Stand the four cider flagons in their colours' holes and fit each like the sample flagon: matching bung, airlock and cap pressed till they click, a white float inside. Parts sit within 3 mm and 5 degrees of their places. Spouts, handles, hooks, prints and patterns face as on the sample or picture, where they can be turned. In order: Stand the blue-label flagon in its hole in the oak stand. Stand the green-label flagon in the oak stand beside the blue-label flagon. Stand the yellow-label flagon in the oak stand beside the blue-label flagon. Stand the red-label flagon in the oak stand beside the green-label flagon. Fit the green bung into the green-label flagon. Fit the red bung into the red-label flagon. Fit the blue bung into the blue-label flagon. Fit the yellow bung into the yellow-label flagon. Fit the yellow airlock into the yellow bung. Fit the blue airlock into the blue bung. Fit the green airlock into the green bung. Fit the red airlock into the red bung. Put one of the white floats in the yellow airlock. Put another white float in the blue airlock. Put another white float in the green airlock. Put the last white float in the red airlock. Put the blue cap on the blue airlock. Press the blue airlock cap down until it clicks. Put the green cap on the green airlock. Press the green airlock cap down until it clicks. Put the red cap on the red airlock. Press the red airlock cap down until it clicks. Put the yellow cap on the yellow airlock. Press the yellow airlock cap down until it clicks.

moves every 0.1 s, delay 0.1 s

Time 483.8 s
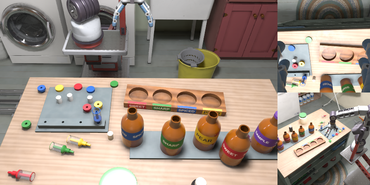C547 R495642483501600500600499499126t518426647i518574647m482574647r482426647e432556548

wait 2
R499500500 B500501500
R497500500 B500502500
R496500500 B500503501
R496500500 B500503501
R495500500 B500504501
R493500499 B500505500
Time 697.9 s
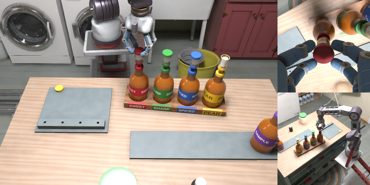C547 R503647443500600500592500460026t519479646i518521646m482520646r482479646e468559526

R500488500t499500501i500499501m500500501r500500501
R499490499t500505500i500497501m500496500r500504500
R498496497t500506500i500496501m500495500r500505500
R498500496t500506500i500495500m500495500r500505500
R498500496t500505500i500494500m500495500r500505500
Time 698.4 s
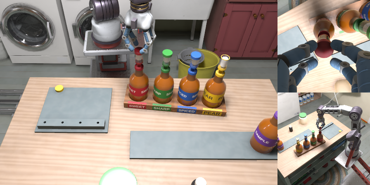C547 R502643442500600500592500460019t518484647i518518647m482518647r482482647e467559527

R498499496t500506500i500494500m500495500r500505500
R498499496t500506500i500494500m500495500r500505500
R498500496t500506500i500494500m500495500r500505500
R498500496t500506500i500494500m500495500r500505500
R498500496t500505500i500494500m500495500r500505500
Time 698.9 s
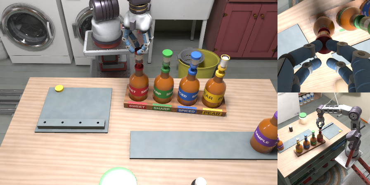C547 R501643440500600500592500460002t518492647i518510647m482511647r482489647e468559525

R498501497500501500500i500494500m500495500r500505500
R499505498m500495500r500505500
R500509499t500505498i500494497m500496498r500504498
R500513499i500493497m500495498r500505498
R500517500t500510495i500487494m500489494r500511494
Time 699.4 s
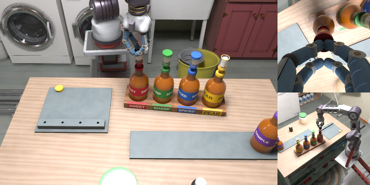C547 R501644439501600500591499459000t518495647i518507647m482506647r482493646e468559524

R500516500t500514493i500479490m500481490r500518490
Rt500515493i500478490m500481490r500519490
Ri500479490
hold
R500514500
R501506500
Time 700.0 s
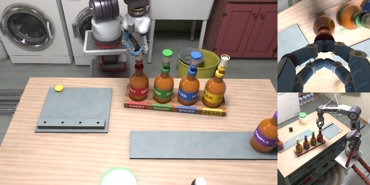C547 R500644439501600500591499459000t518496646i518506646m482505646r482495646e468559524

R500497500
R499487500t500506496i500488494m500491494r500509494
R495479501t500491499i500505498m500507499r500493499
R481484504t500484500i500517500m500518501r500482501
R465497507t500495501i500503501m500503502r500497502
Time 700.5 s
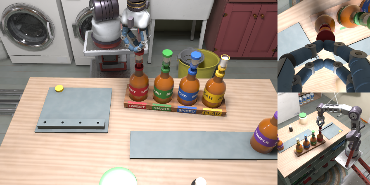C547 R497639440500600500591500459005t518489645i518509645m482510645r482490645e466559527

R457513508t500499501i500503502m500502502r500498502
R457526508t500500501i500501500m500500501r500500501
R458531508t500494500i500506500m500506500r500494500
R458532509t500490500i500510500m500510500r500490500
R458533508t500489500i500511501m500511500r500489500
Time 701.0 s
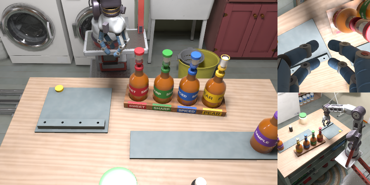C547 R475651444501600500591499459021t518481647i518518647m482518647r482482647e461558531

R458533508i500508500
R458533508
R459533509
R459533508
R458533508
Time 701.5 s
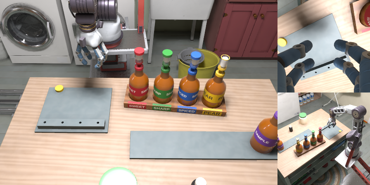C547 R453668447501600499591499459036t518474647i518526647m482526647r482474647e457558528

R458533508
R458533509
R458533508
R458533508
R459533508
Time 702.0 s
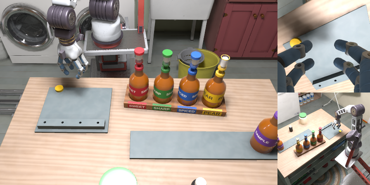C547 R431686451501600499591499459036t518474647i518526647m482526647r482474647e450561519

R459533509
R458533508
R460530508
R475519505
hold
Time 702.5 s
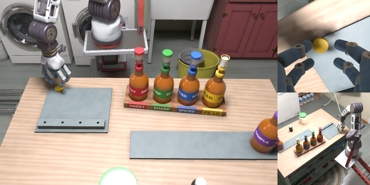C547 R411701455500600499591499459037t518474647i518526647m482526647r482474647e438566508

R500500500
hold
R500501500500501500500
R500508499
R500516498
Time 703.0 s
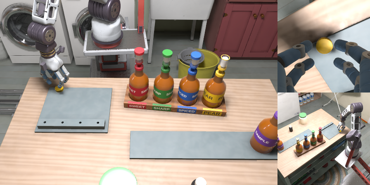C547 R411701455500600499591500458037t518474647i518526647m482526647r482474647e438566508

R500519498
R500517499t500502500i500498500m500497500r500503500
R500513500t500506500i500495500m500494500r500506500
R501511500t500509500i500491500
R500506500t500506500i500495500m500494500r500506500
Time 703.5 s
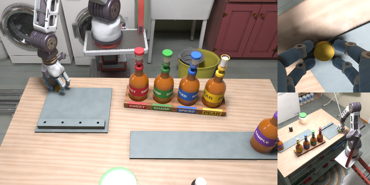C547 R411710454500600499591500458027t518479647i518522647m482522647r482478647e435570501

Rt500506500i500495500m500494500r500506500
R500501500t500503499i500497499m500496499r500504499
Rt500508497i500489496m500489496r500511496
Rt500512495i500482493m500482492r500517493
Rt500513494i500481492m500480491r500519492
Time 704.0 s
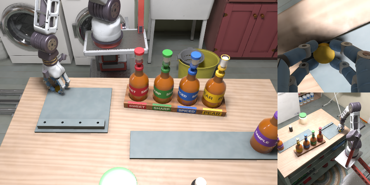C547 R411711454500600499591500458016t519484646i518516646m482517646r482483646e435570501

Rt500512495i500483493m500481492
Rm500483493
R500498500
R503487500
R508475499
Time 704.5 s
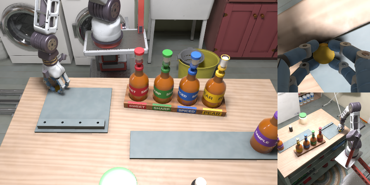C547 R411709454500600499591500458014t519485646i518515645m482516645r482484646e435569502

R519467497
R529465495
R537464495
R540463495
R542463495
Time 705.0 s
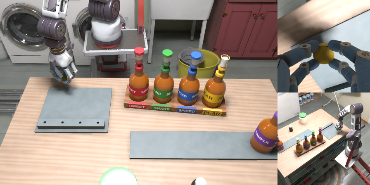C547 R427691452500600499591500458014t519485646i518515645m482516645r482484646e448562516

R542463494
R542463494
R541463494
R541463494
R542463493
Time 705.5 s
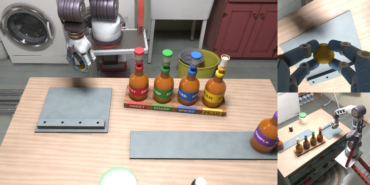C547 R449671450500600499591500458014t519485646i518515645m482516645r482484646e457558529

R542463494
R541464494
R541463494
R542464494
R542464494
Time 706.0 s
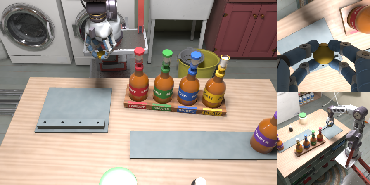C547 R471651447500600499591500458014t519485646i518515645m482516645r482484646e460557535

R542466494
R543469494
R545473494
R547478493
R548482493i501484494m501483494r501517493
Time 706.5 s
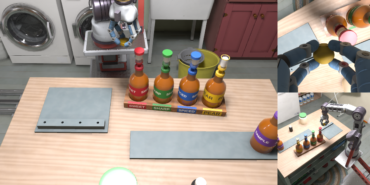C547 R494636445500600499591500459014t519485646i518515645m482516645r482484646e464558532

R549487493i501484494m501484494r501517493
R550491493t499512495i501484493m501484493r501517492
R551495492i501484493m501483493r501517492
R552498492i501484493m501483493r501517492
R554503492i501483493m501483493r501517493
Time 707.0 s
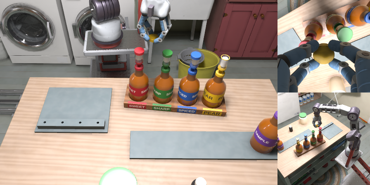C547 R521631441500600500591500458014t519485646i518515645m482516646r482484645e474561522

R555505493i501483493m501483493r501517493
R555506493i501483493m501483493r501517493
R555506492i501483493m501483493r501517493
R555506492i501483493m501483493r501517493
R555506492i502483493m502483493r502517493
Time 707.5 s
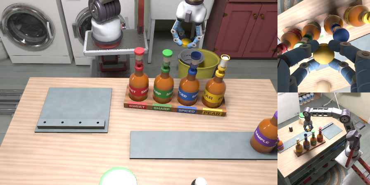C547 R547634438500600500591500459014t519485646i518515645m482516646r482484645e486566512

R555506492i502483493m502483493r502517493
R555507492i502483493m502483493r502516493
R555506492i502483493m502483493r502516493
R552506493i502483493m502483493r502516493
R533504496i502483493m502483493r502517493
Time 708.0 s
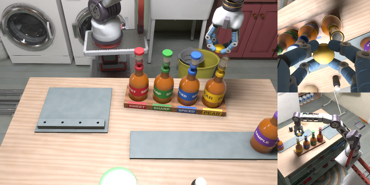C547 R578637434500600500591500459014t519485646i518515645m482516646r482484645e511584498

R512502499i502483493m502483494r502517494
Ri502483493m502483494r502516494
Ri502483493m502483493r502517493
R499501500i502483493m502483493r502517493
R500507501t498512495i502483493m502483493r502517493
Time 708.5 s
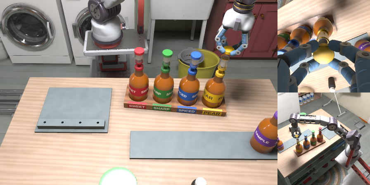C547 R581637434501600500591499459014t519485646i518515645m482516646r482484646e513587497

R500514503i502483493m502483493r502517493
R500517503i502483493m502483493r502517493
R500515503i502483493m502483493r502517493
R500514501t499512495i502484493m502483493r502517493
R500512501i502484493m502483493r502517493
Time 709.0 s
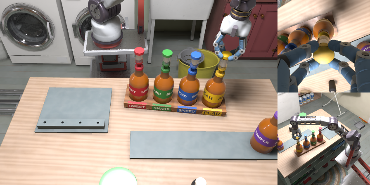C547 R581645435501600500591500459015t518485646i518515645m482516646r482484646e512585498

R500508500i502484493m502483493r502517493
Ri502484493m502483493r502517493
Ri502484493m502483493r502517493
Ri502484493m502483493r502517493
Rt499509496i502488495m502487495r502513495
Rt500503499i501496499m501495499r501504499
R500500500t500499500i500501500m500501500r500499500
R500499500
Rt500499500
R500499500i500500499m500500499r500500499
Rt500497500i500502500m500502500r500498500
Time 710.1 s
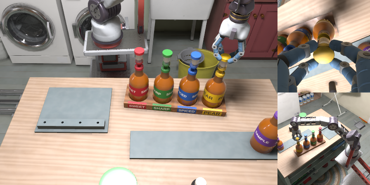C547 R581646435501600500591499459019t519483646i518517646m482518646r482482646e512585498

R500499500t500497500i500503500m500504500r500497500
Rt500497500i500503500r500497500
Rm500502500
Rt500499500m500501500r500499500
R500499500t500499500i500502501
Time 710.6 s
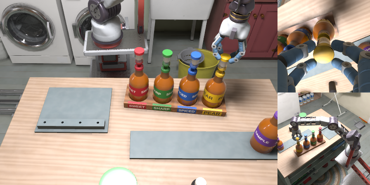C547 R581646435501600500591499459026t519479646i518521645m482522646r482479646e512585498

R500493500t500499500r500499500
R500488499t500501500i500501501m500499500r500500501
R499490498t500504501i500496501m500496501r500503501
R498496497m500496500
R498499496t500504500i500495500m500495500r500505500
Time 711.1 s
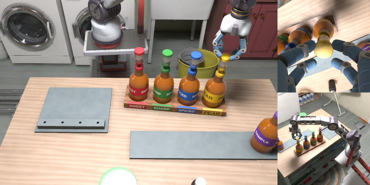C547 R581642434501600500591499459022t519481647i518520647m482520647r482480647e512585498

R498500495t500506500i500494500m500494500r500505500
R498500495500501500500t500506500i500494500r500505500
R498500496t500505500i500494500m500495500r500505500
R498500496t500506500i500494500m500495500r500505500
R498500496t500506500i500494500m500495500r500505500
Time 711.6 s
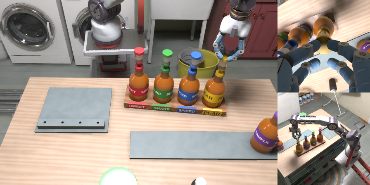C547 R580642432501600500591499458007t519489647i518512647m482513647r482487647e512586497

R498500496t500505500i500494500m500495500r500505500
R499501497t500505500i500494500m500494500r500506500
R499505498m500494500r500506500
R499509499t500503499i500496498m500497499r500503499
R500512499t500505498i500492497m500495498r500505498
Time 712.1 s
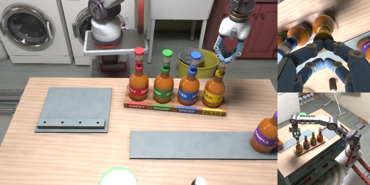C547 R579643431501600500591499458000t519494647i518507648m482507647r482493647e512587496

R500516499t500508496i500488495m500490495r500510495
R500516500t500515493i500478489m500481490r500519490
Rt500515492i500477488m500480489r500520489
Rt500514493i500477489
R500514499
R500512499
